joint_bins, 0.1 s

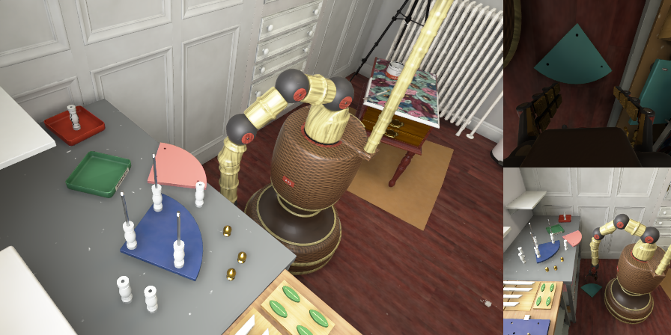R joints 22 73 48 63 -1 -15 -122, 447 -166 177, 17 -7 -98, 97 19 15, 110. Torso joints 22. Base. Camera 1143 456 1628, -59 -41 -70, -67 73 14

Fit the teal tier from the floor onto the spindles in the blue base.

126 140 123 118 129 138 109 213 128 128 128 128
